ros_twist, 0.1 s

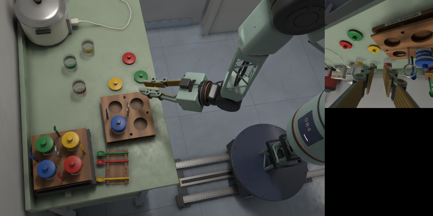R 786 -254 158, 71 -46 -53, 54 84 0, 26. Camera 966 273 1267, -18 -36 -92, -97 20 12

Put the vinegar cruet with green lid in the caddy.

twist: {linear: {x: -0.079, y: -0.201, z: -0.101}, angular: {x: -0.03, y: 0.01, z: 0.24}}
gripper: {position: 0.026}
